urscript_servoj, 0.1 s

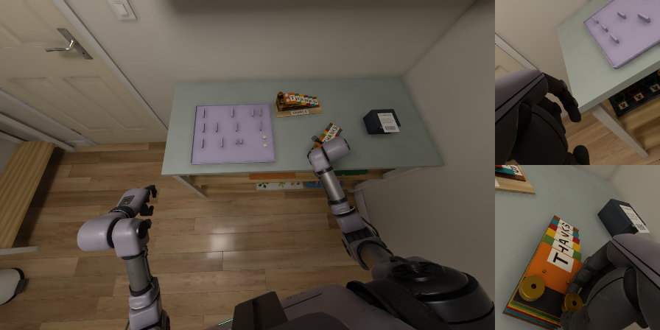R joints -1 22 105 -12 -89 68, 427 -472 79, 1 1 -100, 41 -91 -1, 17, tips 15 29 124, 22 62 126, 5 61 125, -12 42 56, -28 40 51. L joints -7 17 133 17 -87 4, 409 299 146, 0 0 -100, -99 15 0, 15, tips 15 -25 109, 23 -67 109, 5 -43 74, -11 -40 66, -27 -38 59. Torso joints 557. Base. Head -17 69. Camera 213 -16 784, 34 -11 -93, -29 -96 0
servoj([-0.0187, 0.3825, 1.8280, -0.2043, -1.5479, 1.1840]) # right
rq_move(209) # right
set_thumb([0.015, 0.029, 0.124]) # right
set_index([0.022, 0.062, 0.126]) # right
set_middle([0.005, 0.061, 0.125]) # right
set_ring([-0.012, 0.042, 0.056]) # right
set_little([-0.028, 0.040, 0.051]) # right
servoj([-0.1230, 0.2943, 2.3253, 0.2997, -1.5248, 0.0739]) # left
rq_move(215) # left
set_thumb([0.015, -0.025, 0.109]) # left
set_index([0.023, -0.067, 0.109]) # left
set_middle([0.005, -0.043, 0.074]) # left
set_ring([-0.011, -0.040, 0.066]) # left
set_little([-0.027, -0.038, 0.059]) # left
set_torso([0.557])
set_base([0.000, 0.000, 0.0000])
set_head([-0.2988, 1.2014])

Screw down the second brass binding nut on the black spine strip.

servoj([0.1146, 0.2859, 1.6892, -0.3638, -1.7528, 1.4319]) # right
rq_move(248) # right
set_thumb([0.017, 0.041, 0.120]) # right
set_index([0.021, 0.056, 0.123]) # right
set_middle([0.005, 0.056, 0.123]) # right
set_little([-0.027, 0.039, 0.051]) # right
servoj([-0.1242, 0.2953, 2.3259, 0.3021, -1.5245, 0.0754]) # left
set_little([-0.027, -0.037, 0.059]) # left
set_base([0.000, 0.000, 0.0001])
set_head([-0.2963, 1.2008])
